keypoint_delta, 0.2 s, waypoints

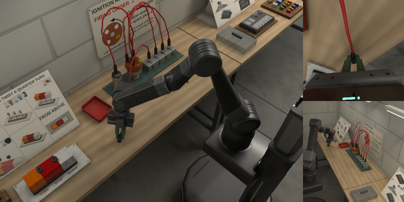R -168 1080 704, -13 94 -31, 99 9 -13, 15. Base. Camera 1118, -2 77 64, 100 3 0

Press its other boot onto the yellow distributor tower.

R510482495496502516466504523 B500500500
